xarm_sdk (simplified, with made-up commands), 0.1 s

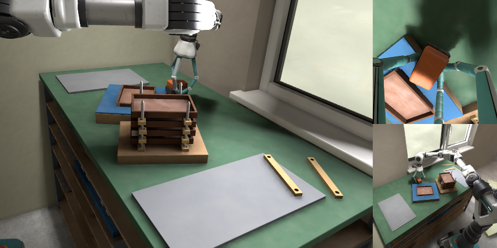R 406 -656 860, 4 10 -99, -93 -35 -8, 37, tips 0 -40 199, 6 17 194, -4 17 194. Base. Camera -738 -484 1290, 88 -17 -44, -15 -99 8
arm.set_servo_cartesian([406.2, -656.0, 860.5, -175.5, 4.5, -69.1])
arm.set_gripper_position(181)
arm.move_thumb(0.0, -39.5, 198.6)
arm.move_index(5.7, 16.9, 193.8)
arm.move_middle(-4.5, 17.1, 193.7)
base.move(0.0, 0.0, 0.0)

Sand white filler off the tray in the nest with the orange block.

arm.set_servo_cartesian([425.9, -632.4, 876.0, -176.0, 4.0, -62.8])
arm.set_gripper_position(108)
arm.move_thumb(0.0, -3.7, 189.1)
arm.move_index(-5.7, -3.6, 186.3)
arm.move_middle(6.4, -3.2, 185.8)
base.move(0.1, 0.2, 0.0)
